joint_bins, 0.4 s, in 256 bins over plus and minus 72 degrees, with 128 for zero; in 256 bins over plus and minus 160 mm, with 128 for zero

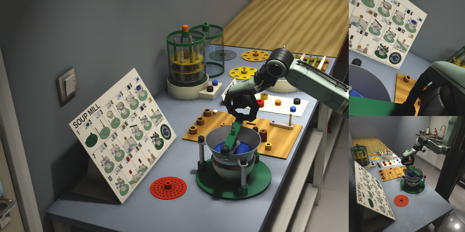R joints -8 -1 117 -14 -80 20, 563 34 165, 3 0 -100, 97 -25 2, 10, tips 22 36 129, 24 76 130, 8 54 75, -13 51 67. Torso joints 826. Base. Camera -66 1457 1059, 46 -74 -49, -87 -50 -6

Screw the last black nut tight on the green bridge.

113 136 119 95 105 182 0 128 128 128 128 128 128 128 128 128 128 128 128 128 128 128 128
